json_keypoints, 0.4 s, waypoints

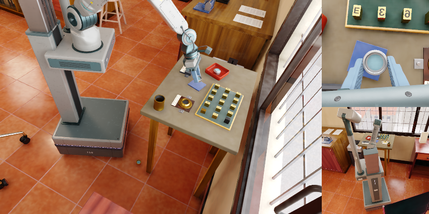R 654 -188 864, 40 -14 -90, -32 -95 0, 40. Base. Camera 423 -1013 1516, 5 68 -73, 100 2 9
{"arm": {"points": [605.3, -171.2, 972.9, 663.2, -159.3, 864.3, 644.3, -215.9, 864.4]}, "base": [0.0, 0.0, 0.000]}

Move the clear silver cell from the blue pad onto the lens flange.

{"arm": {"points": [559.4, -264.4, 981.0, 616.4, -267.4, 872.5, 592.4, -311.0, 872.5]}, "base": [0.1, 0.0, 0.000]}
